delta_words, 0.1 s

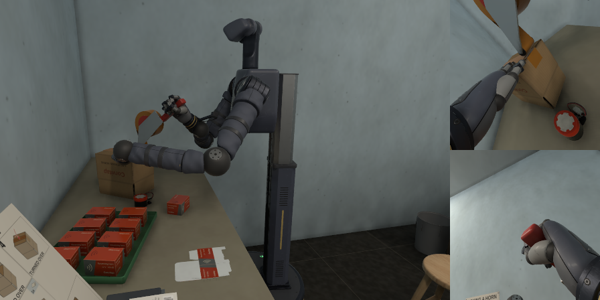R -214 112 1118, -40 -12 -91, -43 -85 30, 0, tips 19 60 107, 19 40 77, 4 27 75, -9 30 75, -19 26 73. L -382 388 1132, -15 92 37, 32 40 -86, 30, tips 56 -104 74, 27 -144 96, 4 -154 101, -18 -145 98, -40 -120 88. Base. Camera 1320, 0 25 97, 100 -1 0

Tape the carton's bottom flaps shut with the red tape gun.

R right 0 tipaway 1 tipleft 1t500517487i500496494m500499493r500501496l501499495 L right 1 down 5 near 1 tipnear 1 tipright 1 close 15t500500500i499504504m499506506r501501501l500498497 B500500500
